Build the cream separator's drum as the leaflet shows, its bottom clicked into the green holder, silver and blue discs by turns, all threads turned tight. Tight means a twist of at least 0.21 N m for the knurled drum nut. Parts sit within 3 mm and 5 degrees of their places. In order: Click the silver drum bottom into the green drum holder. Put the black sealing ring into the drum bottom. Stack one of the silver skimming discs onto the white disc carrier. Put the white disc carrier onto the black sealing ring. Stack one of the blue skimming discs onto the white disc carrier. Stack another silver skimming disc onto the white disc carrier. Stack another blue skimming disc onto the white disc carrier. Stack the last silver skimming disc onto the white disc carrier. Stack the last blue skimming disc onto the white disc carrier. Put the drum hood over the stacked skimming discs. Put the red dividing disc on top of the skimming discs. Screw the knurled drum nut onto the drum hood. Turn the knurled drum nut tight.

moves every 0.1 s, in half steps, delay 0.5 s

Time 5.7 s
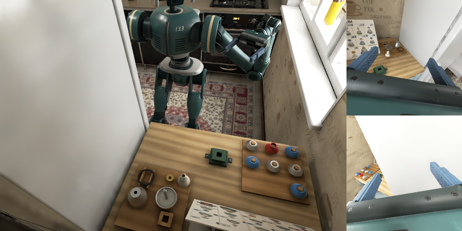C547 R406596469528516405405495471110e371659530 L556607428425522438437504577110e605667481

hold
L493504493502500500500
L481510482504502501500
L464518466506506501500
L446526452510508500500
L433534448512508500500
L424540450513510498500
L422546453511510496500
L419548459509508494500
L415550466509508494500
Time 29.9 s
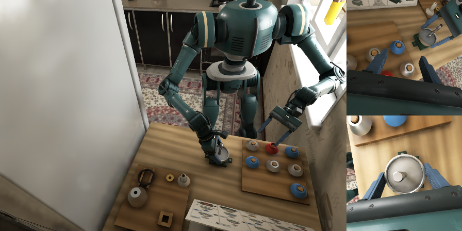C547 R538695368548587487474499403083e483660442 L584672371437566460437486576070e677651437

R500510502
hold
L500500498
hold
R500504502
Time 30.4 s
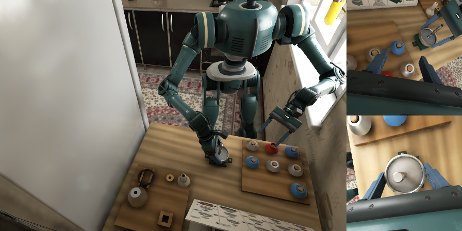C547 R538695368547587487474499403083e483660442 L584672370437566460437486576070e677651437

R500498502
R500496502
R500494502
hold
hold
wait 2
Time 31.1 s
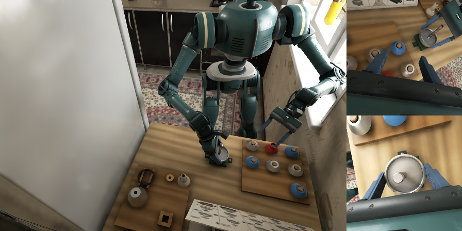C547 R538695368546588487474500403083e483660442 L584672370437566460437485576070e677651437

hold
R500498502500500500500
hold
hold
hold
R500498500
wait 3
R500496502500500500515 L504502500500496496500
R500494502502500500500 L508504498502492494500
R498496502 L514506495507486490500
R498498502 L518510493509482484500
R494484500 L523512491509478480500
R488466497 L524510493511476481500
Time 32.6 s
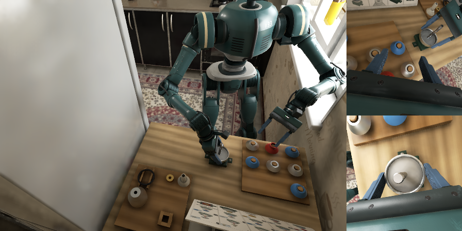C547 R538695368546588487474500403084e483659442 L584672370437567460436486576070e677651437

R473444490500502500500 L526510494511476481500
R459432486500506500460 L526510494511476481500
R457446479500518500460 L522512493511478483500
R461468476502528500460 L520510493509480484500
R460480470502534500460 L516506497507484486500
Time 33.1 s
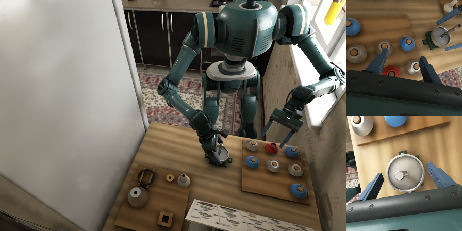C547 R538693368546588488474500403098e482659442 L589675368451575456425489566070e675649435

R456484465500536502460 L510504499505490490500
R456488467500536502460 L506502498
R456490469502538500500
R454492471502538500500e498498500
R454494471500536500500
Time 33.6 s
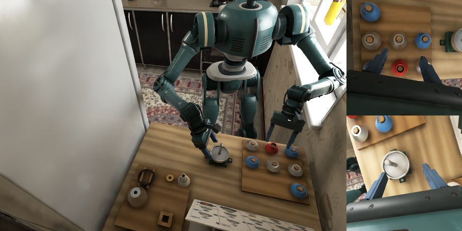C547 R527679363544588482460501409074e478653440 L595678367475587457411498546070e671647430

R453496473500536500500
R451496477502536502500
R449498479502536502500
R449500481500536500500
R447500481500536500500
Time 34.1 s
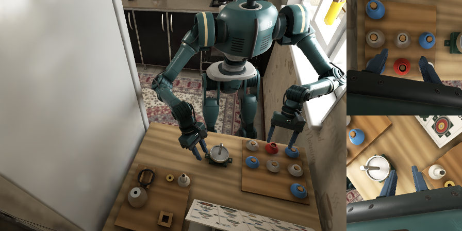C547 R515676355534589469431501428030e476651440 L597678366479588457410500544070e670646429

R445502485500536500500
R445504487500536500500
R445506489502536502500
R444506491502536502500
R442508493502536500500e500502502
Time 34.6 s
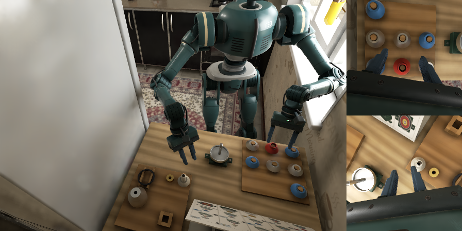C547 R502675349522589460411502455030e475649440 L597678366479588457410500544070e670646429

R440510495500536500500
R440512497500536500500
R440512499502536502500
R438514500502536502500
R438514502500536500500
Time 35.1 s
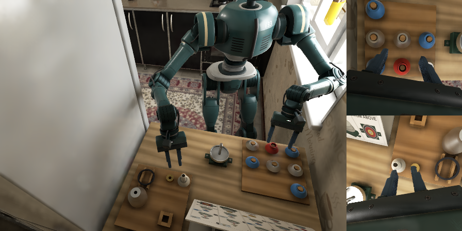C547 R486676346506590456401501488030e473648441 L597678366479588457410500544070e670646429

R436514502500536500500
R438514502502536502500
R446512503502532502500
R460510504500524500500
R474506502500516500500
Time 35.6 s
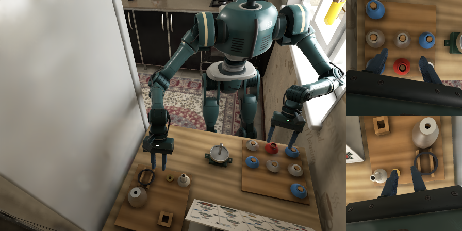C547 R472679345493590457402501518030e473648442 L597678366479588457410500544070e670646429

R486504501
hold
R500500500
hold
R500502500
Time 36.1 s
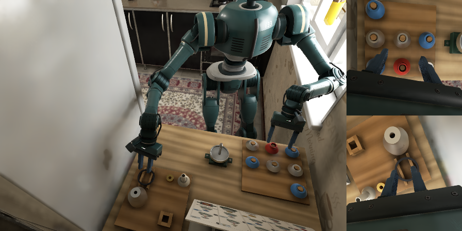C547 R456683346480590462412501548030e472647441 L597678366479588457410500544070e670646429

R500514496
R502528494
R502542492
R502552492
R502548494
R500534498
R500518500
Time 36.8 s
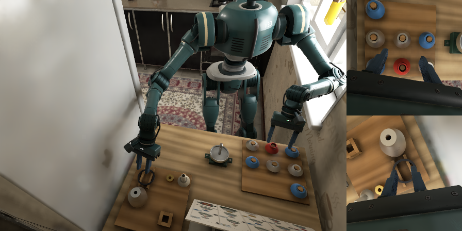C547 R455684346479590463413500549030e473647440 L597678366479588457410500544070e670646429

R500508500500502500515
hold
R500500500500500500500
hold
hold
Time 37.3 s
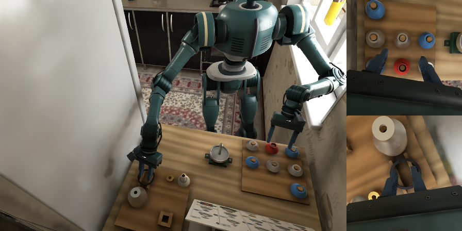C547 R455696345479590463413500549030e476650439 L597678366479588457410500544070e670646429

hold
R502482500e502502500
R506464502500498500500
R526452506500492500500
R547448513500484500500
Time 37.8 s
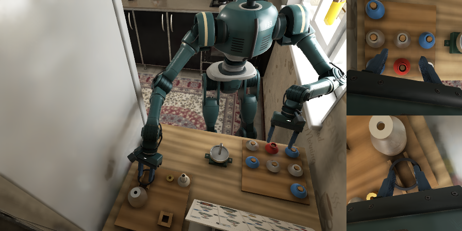C547 R455697345479590463413500550041e476650439 L597678366479588457410500544070e670646429

R573456520500474500500
R587468525500468500500
R597474526500466498500
R601474526500466498500
R599474528500466500500e506510506
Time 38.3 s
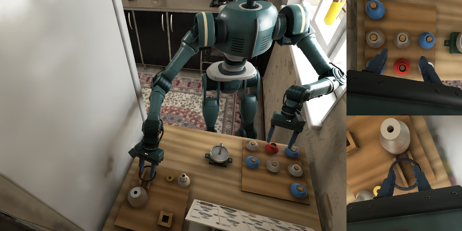C547 R457690345480590462412500547041e475650440 L597678366479588457410500544070e670646429

R599474528500466500500
R601474528502464498500
R601474528502464498500
R599472528500466498500
R599472528500466500500
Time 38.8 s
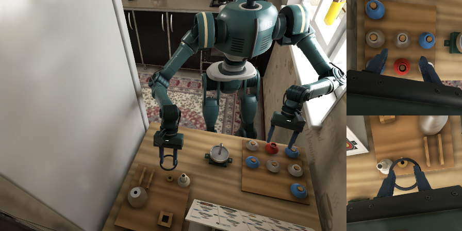C547 R483680352492590457402500518041e472651445 L597678366479588457410500544070e670646429

R597472528500466500500
R599474528500466498500e530508474
R597478528500468498500e534510474
R589488525500470500500e533510476
R563522518500480500500
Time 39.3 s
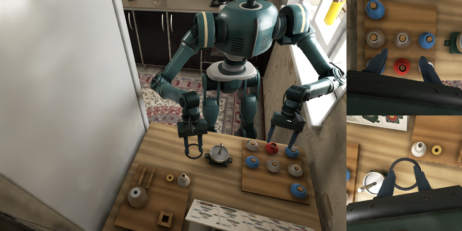C547 R510673359506590458401500486041e474653444 L597678366479588457410500544070e670646429

R533558510500490498500
R512578505
R502576500
R500562500
R500542500
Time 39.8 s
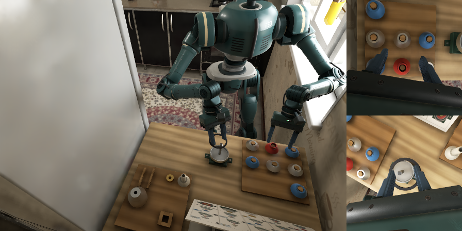C547 R535668366518590461409500458041e482654438 L597678366479588457410500544070e670646429

R500520500
R500506500
hold
hold
R500510500
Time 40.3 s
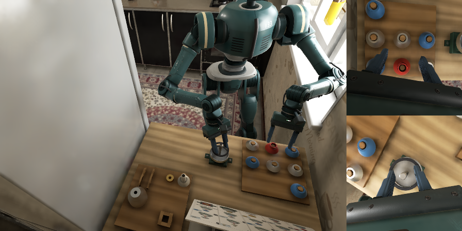C547 R538686367520590462410501455042e483660443 L597678366479588457410500544070e670646429

R500522500
R500528500
R500522500
R500512500
hold
hold
